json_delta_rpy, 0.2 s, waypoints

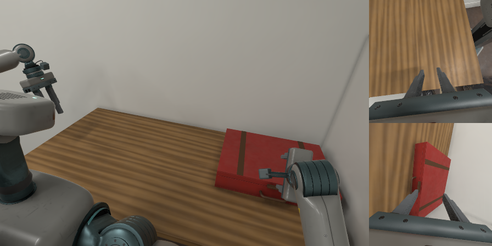R 422 -583 194, 81 1 -59, 59 1 81, 81. L 520 343 171, 0 -34 -94, -100 -1 1, 42. Base. Camera -206 -416 651, 85 21 -48, 27 -96 6

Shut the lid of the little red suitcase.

{"done": true}
